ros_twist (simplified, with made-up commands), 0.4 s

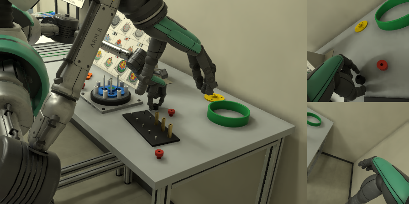R 343 -415 1213, 0 0 -100, 100 0 0, 96, tips 15 -12 123, 21 106 124, 4 106 125, -13 107 122, -28 104 102. L 557 215 868, 0 0 -100, -84 -54 0, 22, tips 15 -21 124, 15 -72 125, 6 -44 74, -10 -40 66, -21 -39 59. Base. Camera 88 -1000 1469, 32 85 -41, 94 -32 7

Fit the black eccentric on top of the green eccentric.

right_twist: {linear: {x: 0.000, y: 0.000, z: 0.000}, angular: {x: 0.00, y: 0.00, z: 0.00}}
right_gripper: {position: 0.096}
right_thumb: {thumb_x: 0.000, thumb_y: 0.000, thumb_z: 0.000}
right_index: {index_x: 0.000, index_y: 0.000, index_z: 0.000}
right_middle: {middle_x: 0.000, middle_y: 0.000, middle_z: 0.000}
right_ring: {ring_x: 0.000, ring_y: 0.000, ring_z: 0.000}
right_little: {little_x: 0.000, little_y: 0.000, little_z: 0.000}
left_twist: {linear: {x: 0.000, y: 0.000, z: 0.000}, angular: {x: 0.00, y: 0.00, z: 0.00}}
left_gripper: {position: 0.015}
left_thumb: {thumb_x: 0.000, thumb_y: -0.013, thumb_z: 0.001}
left_index: {index_x: 0.000, index_y: 0.010, index_z: 0.000}
left_middle: {middle_x: 0.000, middle_y: 0.000, middle_z: 0.000}
left_ring: {ring_x: 0.000, ring_y: 0.000, ring_z: 0.000}
left_little: {little_x: 0.000, little_y: 0.000, little_z: 0.000}
cmd_vel: {linear: {x: 0.000, y: 0.000}, angular: {z: 0.000}}
